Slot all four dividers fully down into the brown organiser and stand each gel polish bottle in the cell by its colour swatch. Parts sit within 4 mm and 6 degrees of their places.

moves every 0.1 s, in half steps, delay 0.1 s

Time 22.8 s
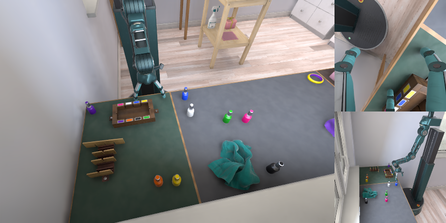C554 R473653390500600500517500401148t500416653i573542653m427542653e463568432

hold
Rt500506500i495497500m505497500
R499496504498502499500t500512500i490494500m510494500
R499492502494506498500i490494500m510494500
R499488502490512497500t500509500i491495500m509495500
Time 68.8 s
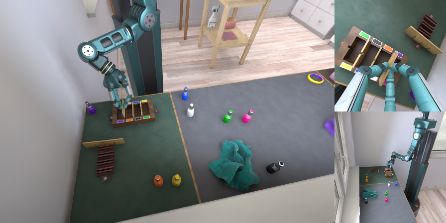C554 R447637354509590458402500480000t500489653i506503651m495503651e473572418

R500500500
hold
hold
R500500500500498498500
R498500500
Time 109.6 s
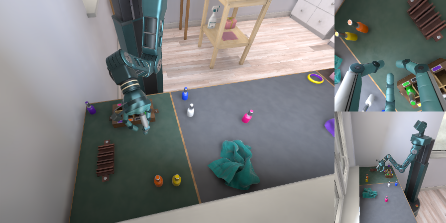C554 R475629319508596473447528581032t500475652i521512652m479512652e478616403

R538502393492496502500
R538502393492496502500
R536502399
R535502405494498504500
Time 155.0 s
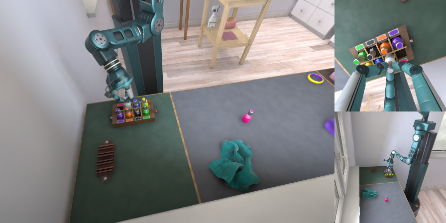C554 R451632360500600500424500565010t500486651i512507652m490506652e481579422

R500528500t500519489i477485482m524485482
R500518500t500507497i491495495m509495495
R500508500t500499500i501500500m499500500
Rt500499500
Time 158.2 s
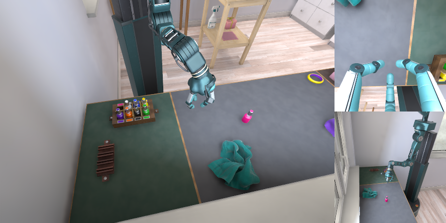C554 R532631353499600500406499533032t500476652i521512652m479512653e492579420

R615502488498486498500
R613502488498484498500
R613502488500484498500
R611502488500486498500
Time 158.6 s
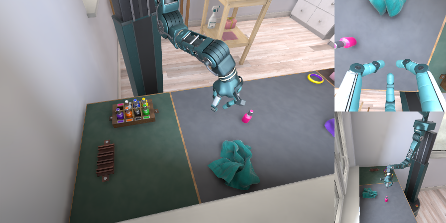C554 R555631350499600500403499523032t500476652i521512652m479512653e502576409

R609502488500486498500
R602502490500486498500
R588502493500488498500
R568502494500490498500
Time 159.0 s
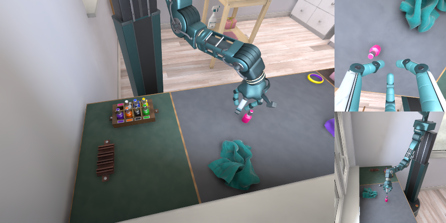C554 R578632348499600500401499513032t500476652i521512652m479512653e517568399

R546500496
R528500497498496500500
R512500498
hold
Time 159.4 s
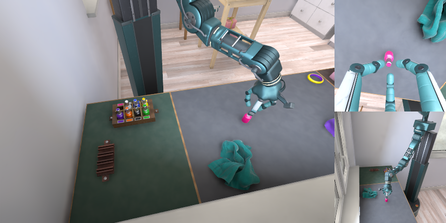C554 R588632347499600500400499508032t500476652i521512652m479512653e525562394

hold
hold
hold
R500506502502500498500
R500512502t500502500i498499500m503498500
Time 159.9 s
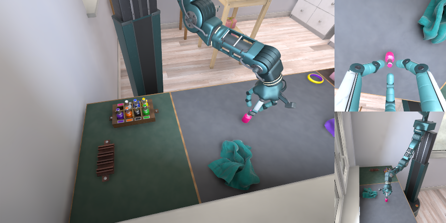C554 R589632347499600499400499508032t500476652i521512652m479512653e526561394

R500524500t500504500i496498500m505497500
R500532500
R500530500t500504501i496498500m505497500
R500520500t500504501i496497500m505497500
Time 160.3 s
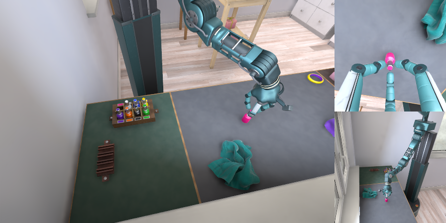C554 R589637347500600500400500508025t500479652i518511652m483510653e526560393

Rt500504500i496498500m505497500
Rt500506500i496497500m505497500
Rt500506500i495497500m505497500
Rt500501500i498499500m501499500
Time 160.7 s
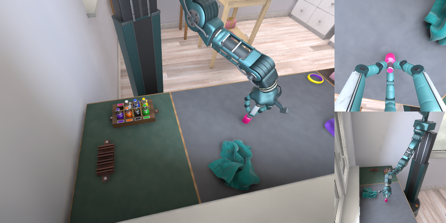C554 R589639347500600500400500508015t500483653i514508653m487507653e527560392

Rt500510494i487493492m514492491
Rt500519488i475486482m525485481
R500500500t500527482i468481472m533481471
R500494500t500526484i468482474m532482473
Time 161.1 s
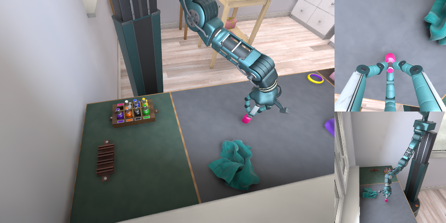C554 R589639347500600500400500508011t500486652i513507652m489506652e527560392

R500484500t500525484
R500462500
R500440500
R500422500
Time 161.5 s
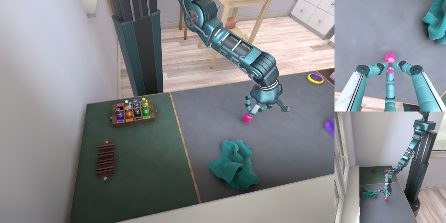C554 R589636347500600500400500508010t500486652i512507652m490506652e526561393

R498418500
R490430500500502500500
R478452501500504502500
R458474504500506502500
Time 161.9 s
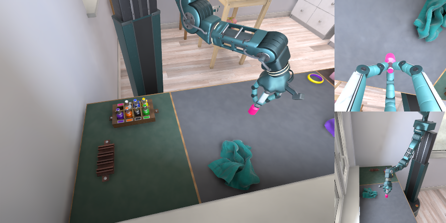C554 R588620347501600500400501508010t500486651i512507652m490506652e524563395

R438488504500508500500
R412498507502510500500
R398498508502512500500
R388500508500514502500
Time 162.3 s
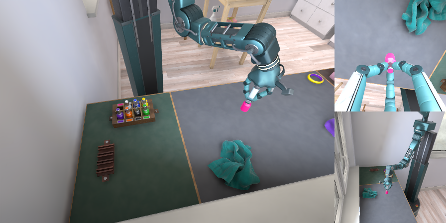C554 R576617348500600500401500514010t500486651i512507652m490506652e515569400

R384500508500514502500
R384500510500514502500
R386500510500514500500
R384500510500514500500
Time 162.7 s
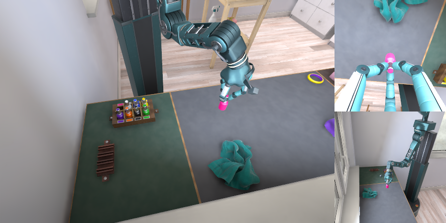C554 R553617350500600500403500523010t500486651i512507652m490506652e502575408

R384500508500514502500
R384500508502514502500
R384500508502516502500
R384500508500516502500
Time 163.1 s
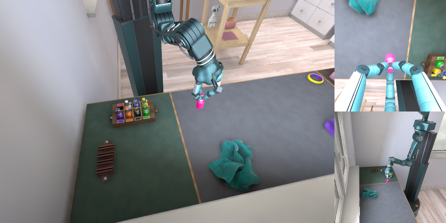C554 R529617352501600500406501533010t500486651i512507652m490506652e492578417

R384500508500514502500
R384500508500514502500
R384498508500514502500
R384498508500514502500
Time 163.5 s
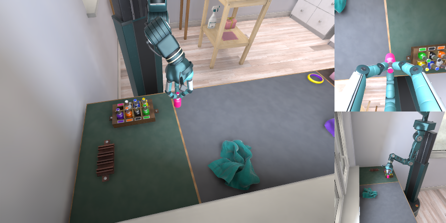C554 R505616353501600500410501543010t500486651i512507652m490506652e488579424

R384500508500514502500
R384500508502514502500
R384500508502514502500
R382498506500514502500
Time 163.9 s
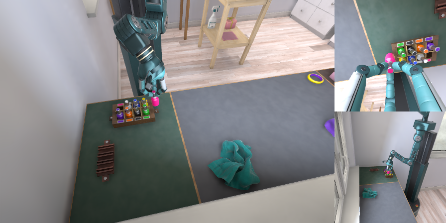C554 R481616355501600500414501552010t500486651i512507652m490506652e486579424

R384500506500514502500
R388500506500514502500
R396500506502514502500
R412502505502512502500
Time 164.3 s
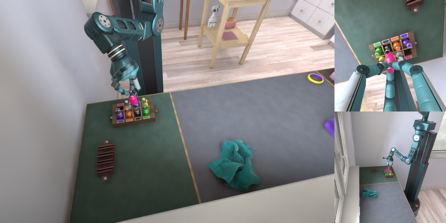C554 R458616357500600499420501560010t500486651i512507652m490506652e480578419

R432508504500508502500
R456522504500504502500
R476534503500502502500t500524485m531483474
R492536500
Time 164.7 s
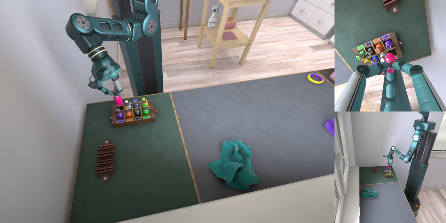C554 R443618358500600500424500565010t500486651i512507652m490506652e474577416

R498532500
R500520500
hold
hold
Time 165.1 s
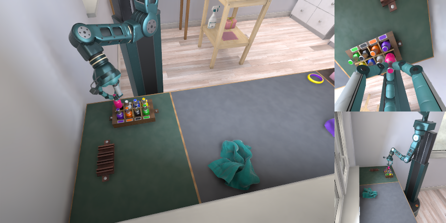C554 R442625358500600500424500565010t500486651i512507652m490506652e474577417

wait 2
R502500500500502500500
R502504500
R500510502m531483474
R500518502m531483474
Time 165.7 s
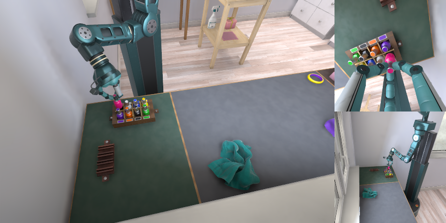C554 R442625358499600500425500566010t500486651i512507652m490506652e474577417

R500526502m531483474
R500532500m531483474
R500534500m532483474
R500532500m532483474
